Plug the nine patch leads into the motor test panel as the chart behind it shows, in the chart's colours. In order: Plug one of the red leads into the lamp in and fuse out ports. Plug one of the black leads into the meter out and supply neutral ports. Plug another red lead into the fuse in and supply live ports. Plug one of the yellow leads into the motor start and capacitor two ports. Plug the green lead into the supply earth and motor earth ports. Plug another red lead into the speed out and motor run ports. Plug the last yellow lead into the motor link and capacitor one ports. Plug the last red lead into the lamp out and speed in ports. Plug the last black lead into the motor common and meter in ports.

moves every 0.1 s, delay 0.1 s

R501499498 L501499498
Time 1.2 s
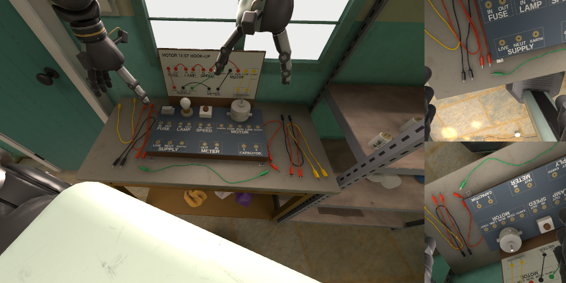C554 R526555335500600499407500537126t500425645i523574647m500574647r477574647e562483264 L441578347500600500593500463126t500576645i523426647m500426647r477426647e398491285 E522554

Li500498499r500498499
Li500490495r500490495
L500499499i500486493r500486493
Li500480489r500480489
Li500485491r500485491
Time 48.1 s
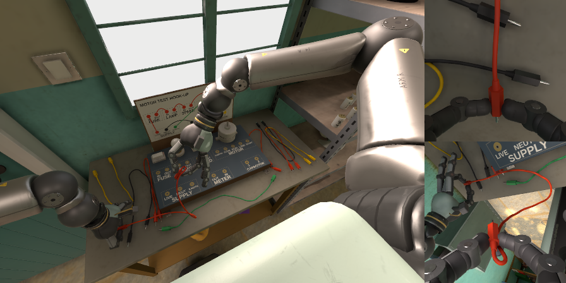C549 R481610313455575451588545488005t500486644i523577645m500509646r477577645e588534335 L426661287498600506526507404008t500515629i523414641m500489631r477414641e371560245 E476549

R493501518505503490500 L501479502500500498500i500493496r500493496
R490502525506503488500 L501471506499501492500i500493496r500493496
R488505531506503487500 L503465510497502486500i500495497r500495497e491483481
R486510536506503487500 L506461518497502483500i500497498r500497498e493482485
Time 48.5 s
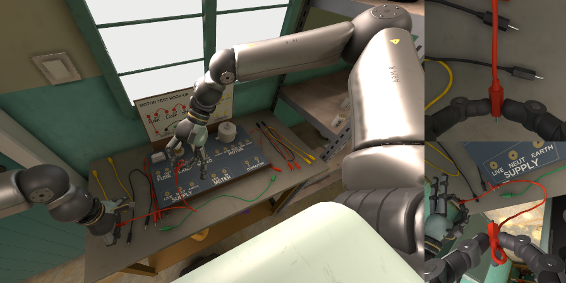C549 R479611321464582457593535488005t500486644i523577645m500509646r477577645e579529336 L426653288503600506526505403008t500515629i523407637m500489630r477408637e369556243 E476549

R486516540507504488500 L509459525497502482500i500497497r500497497e497485493
R487523538507504488500 L512463530496502482500i500497497r500497497e501490505
R489529534508504488500 L514465533496502482500
R491534527508504488500 L515469534497502482500
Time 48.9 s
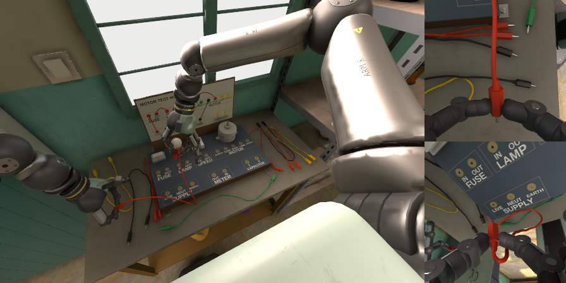C549 R473618337478591466597518485005t500486644i523577645m500509646r477577645e560525338 L430636298529596500523493403008t500515629i523405636m500489630r477406636e368550239 E476549

R494537519508504489500 L514474533497502482500
R495534512509504489500 L513478530497502482500
R498530506508504490500 L511482526497502482500
R500525502505502494500 L509486521497502482500
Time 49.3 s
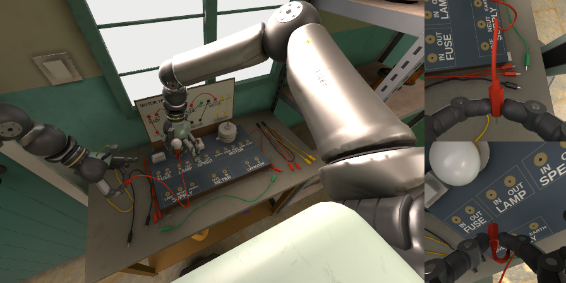C549 R470634346493597477598503481005t500486644i523577645m500509646r477577645e541529338 L437625312553585494516483403008t500515629i523406637m500489630r477406636e371550247 E476549

R500518500 L507491515498501484500
R502510499 L505495508499500491500
L503498502500500497500t500496498m500507496r500496497
R501499499
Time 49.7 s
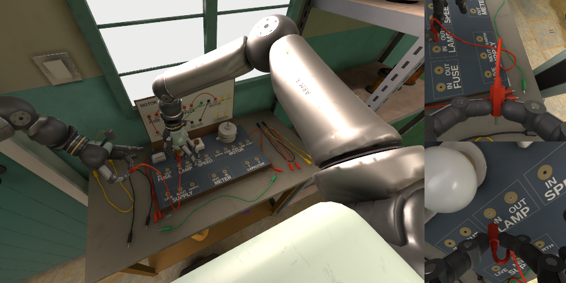C549 R470643347498598481598498479005t500486644i523577645m500509646r477577645e536534337 L440621319570571490510477403007t500515629i523406637m500490630r477406636e374553251 E476549

Lt500495497i500496497m500509495
Lt500494497i500497497m500510495r500499499
Li500497498m500510494
R501500499 Lt500493497i500499499m500511494
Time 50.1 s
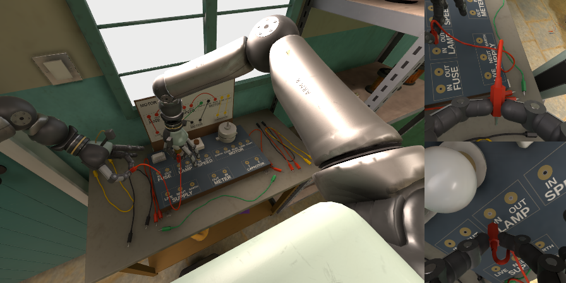C549 R470643347498598481598499479005t500486644i523577645m500509646r477577645e535534338 L440621319570571490510477403007t500514629i523404635m500490630r477403634e374553252 E476549

R500503499501500499500 Li500503502m500512493r500502501
R499506500 Lt500492496i500503502m500513492r500503502
R498507500500500498500 Lt500492496i500504502m500514491r500504503
R499505500 Lt500491496i500504503m500515491r500505504
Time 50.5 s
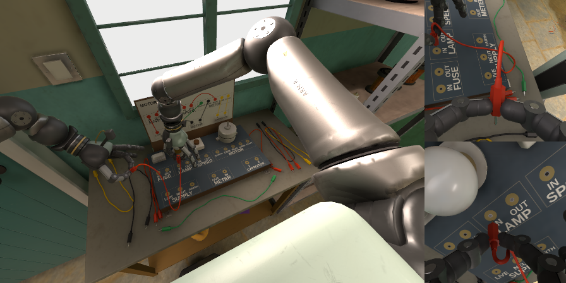C549 R469644347499598482598498480005t500486644i523577645m500509646r477577645e534535338 L440621319570571490510477403006t500514629i523406636m500490631r477405636e374553252 E476549

Lt500491495i500505503m500516490
hold
R501499499 Lt500490494i500503502m500517488r500500499
hold
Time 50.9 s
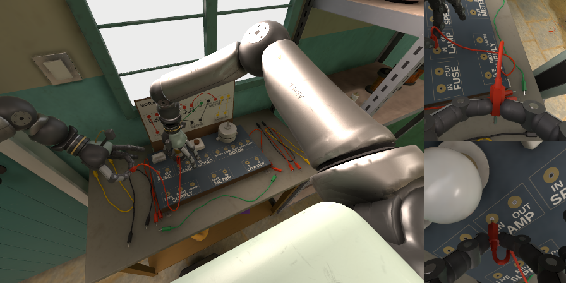C549 R469646347500598482598496479005t500486644i523577645m500509646r477577645e532536337 L440621319570571490510477403006t500514629i523411639m500490631r477410639e374553252 E476549

R501500499 Lt500489494i500502501m500519487r500500499
R501503499 Li500503501m500520486r500504503
R501505499
R500506499 Lt500488493i500502501m500521485r500505503
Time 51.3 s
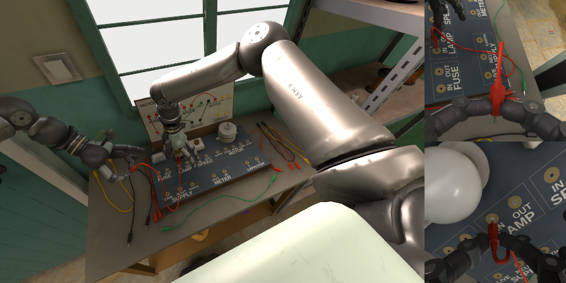C549 R469646347500598482598496479005t500486644i523577645m500509646r477577645e532536337 L440621319570571490510477403006t500513629i523414641m500490631r477410639e374553252 E476549

R501506499
R501507499 Lt500487492i500502501m500522483
R502508500 Li500502501m500523482r500502501
R502510500e497513501
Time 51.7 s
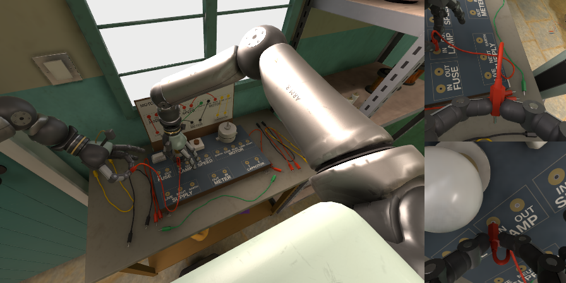C549 R468649348500598482598496479005t500486644i523577645m500509646r477577645e531538338 L440621319570571490510477403006t500513629i523416642m500490631r477416642e374553252 E476549

R502510500e500513502 Lt500486491i500502501m500524481r500503501
R502511499
R502512498 Lt500485491i500503502m500525480r500503501
hold
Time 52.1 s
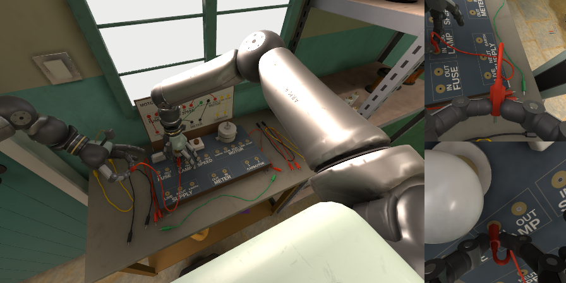C549 R468650348500598482598497479005t500487644i523577645m500509646r477577645e531540338 L440620319570571490510477403005t500513629i523418643m500490631r477419643e374553252 E476549

R502508499 Lt500484490i500503502m500526478r500502501
hold
hold
Li500502500r500502501
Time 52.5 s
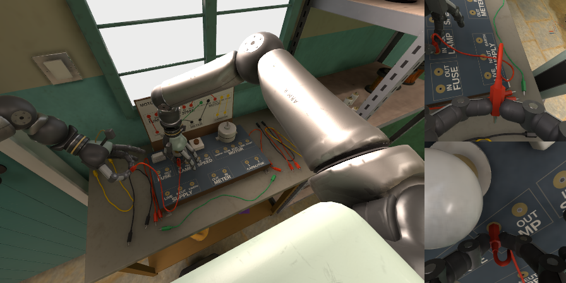C549 R468651348500598482598497479005t500487643i523577645m500510646r477577645e531541339 L440620319570571490510477403005t500513629i523421645m500490631r477421644e374553253 E476549

Rt500520490m500468481
R502504499t500507497m500488495
R502501499t500499500m500499500
R502501499m500499500
Rt500499500m500499500
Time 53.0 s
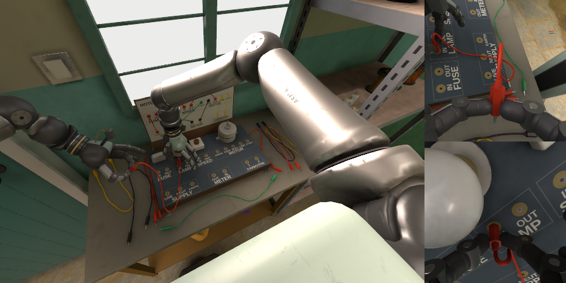C549 R468650348500598482598496480008t500486644i523577645m500512646r477577645e531540338 L440620319570571490510477403005t500513629i523423645m500490631r477422645e374553252 E476549

Rm500500499
R502499499t500497500i500502499m500502500r500502499
R502491499t500494501i500509495m500507500r500509496
R501481499t500492501i500513493m500508500r500513493
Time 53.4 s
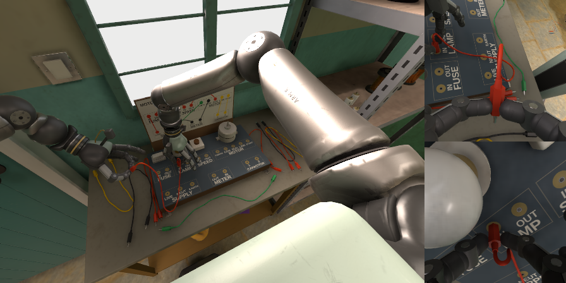C549 R468650347500598482598496480011t500484644i523578644m500513646r477578644e531540338 L440620319570571490510477403005t500513629i523423645m500490631r477422645e374553252 E476549

R500470498i500518490m500505500r500517490
R500464497500500501500t500498500i500513492r500516490
R500457496496498507500t500501500i500510493r500512491
R499455494492495513500i500505495
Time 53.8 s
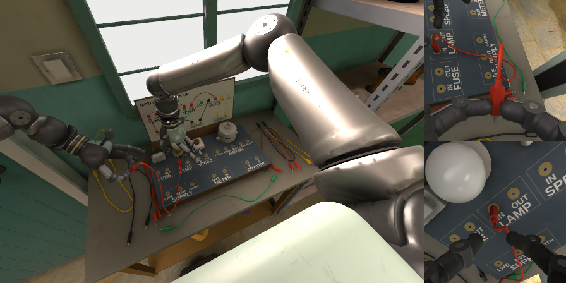C549 R468637347498598481598498480023t500478644i523597634m500519646r477598633e534533337 L440620319570571490510477403005t500513629i523423645m500490631r477422645e374553252 E476549

R497452492491494516500i500504497r500503497
R495454488492494516500i500504496
R490456483492494517500
R486460478492494518500i500503497
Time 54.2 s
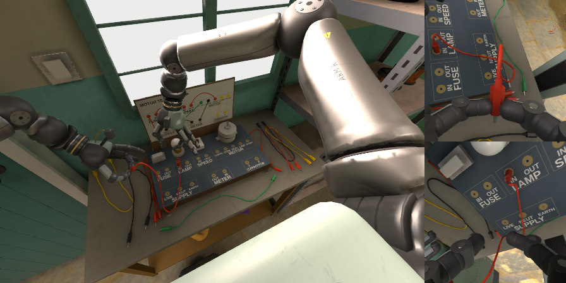C549 R465617343478592469597519487022t500479644i523600632m500519646r477599632e549527338 L440620319570571490510477403005t500513629i523423645m500490631r477422645e374553251 E476549

R483469473492494518500
R481479471493494518500r500504496 Lt500485491m500527477
R480491472494495518500
R482501475494495518500
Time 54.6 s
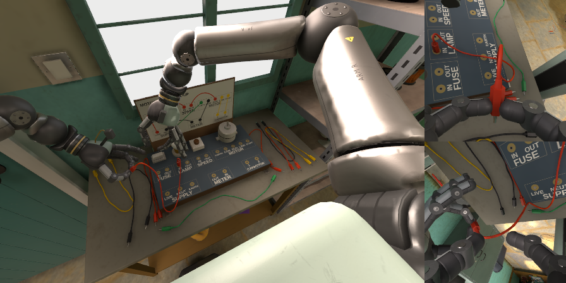C549 R457605332458580457590543493022t500479644i523602629m500519646r477599632e561530340 L440620319570571490510477403005t500513629i523423645m500490631r477422645e374553252 E476549

R485508480494496519500
R489510486495497518500
R495506493497498511500
R499502497
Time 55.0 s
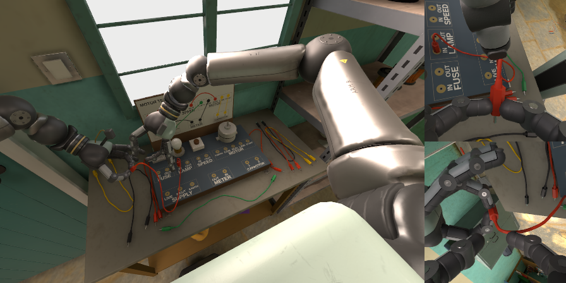C549 R450608324442564449576564493022t500479644i523602629m500519646r477599632e568544342 L440620319570571490510477403005t500513629i523423645m500490631r477422645e374553251 E476549

R500499499500500501500
hold
R501500499
hold
hold
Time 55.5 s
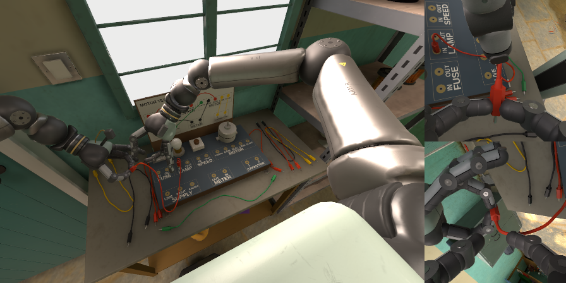C549 R450608324442563449576565493022t500479644i523602629m500519646r477599632e568545342 L440620319570571490510477403005t500513629i523423645m500490631r477422645e374553252 E476549

hold
hold
R499503495501503502500
R497507491502507504500e510509500
R497509489502509505500e511512499
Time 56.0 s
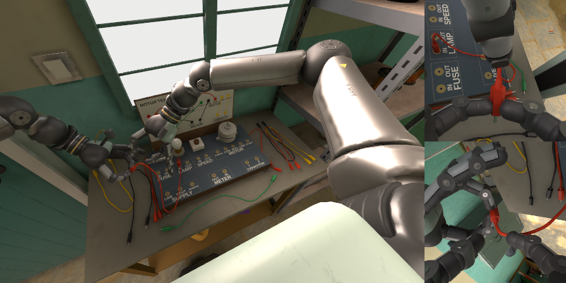C549 R450609323439562451575566492022t500479644i523602629m500519646r477599632e569545342 L440620319570571490510477403005t500513629i523423645m500490631r477422645e374553252 E476549

R496509490501508505500e509514500
R492511493501505504500m500499501e499511501
R488514496e489510503
R487511498
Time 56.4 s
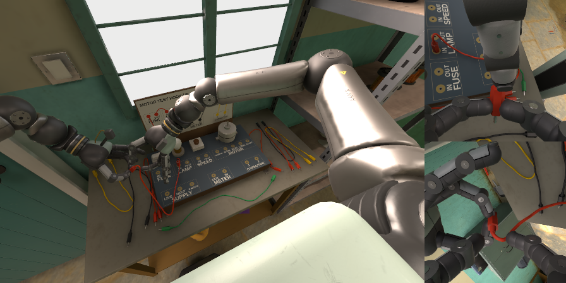C549 R446613320431559458569571486022t500479644i523602629m500519646r477599632e572550342 L440620319570571490510477403005t500513629i523423645m500490631r477422645e374553252 E476549

R490509498
R496504498
hold
hold
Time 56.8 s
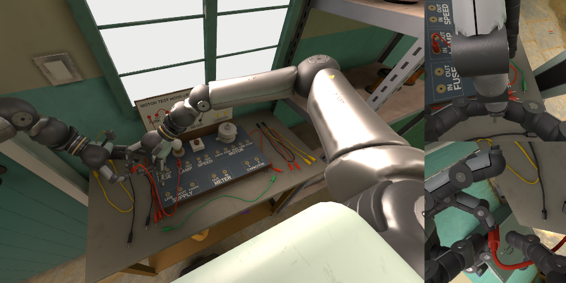C549 R443618320431559459569571486021t500479644i523602629m500519647r477599632e568553342 L440621319570571490510477403005t500513629i523423645m500490631r477422645e374553252 E476549

Rm500497500r500503497
Rt500504501m500494500
Rm500494499
Rt500504500m500493499
